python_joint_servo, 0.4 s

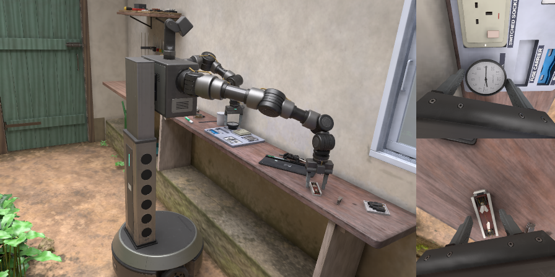R joints 87 61 -127 35 -63 31 20, 436 -753 832, 0 0 -100, 80 -60 -1, 60. L joints 97 7 -121 80 -61 12 61, 571 107 858, 0 0 -100, -97 22 0, 91. Torso joints 729. Base. Camera -716 -1680 1516, 49 80 -33, 86 -51 6
right.servo_j([1.515, 1.058, -2.225, 0.619, -1.097, 0.538, 0.346])
right.gripper.move(0.060)
left.servo_j([1.697, 0.126, -2.119, 1.394, -1.070, 0.216, 1.061])
left.gripper.move(0.091)
torso.move(0.729)
base.move(0.000, 0.000, 0.000)

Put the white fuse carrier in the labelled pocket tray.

right.servo_j([1.508, 1.053, -2.227, 0.609, -1.091, 0.546, 0.346])
right.gripper.move(0.031)
